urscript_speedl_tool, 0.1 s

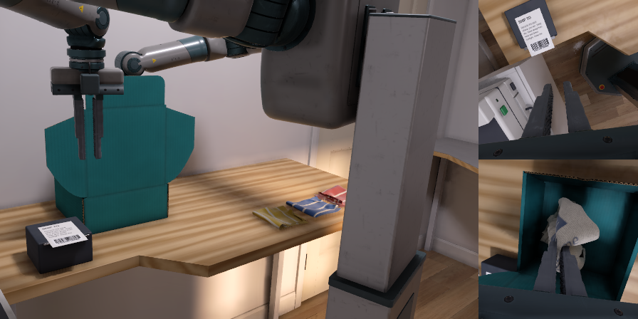R -353 363 1264, -21 96 -17, 76 27 59, 6. L -284 256 890, 0 100 0, 91 0 42, 18. Base. Camera 547, 2 27 96, 100 -6 0

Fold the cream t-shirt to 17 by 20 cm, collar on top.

speedl(in_tool([0.002, -0.094, -0.182, -0.12, -0.06, 0.02]), a=5) # right
rq_move(247) # right
speedl(in_tool([0.000, 0.000, 0.000, 0.00, 0.00, 0.00]), a=5) # left
rq_move(219) # left
set_base([0.000, 0.000, 0.00])
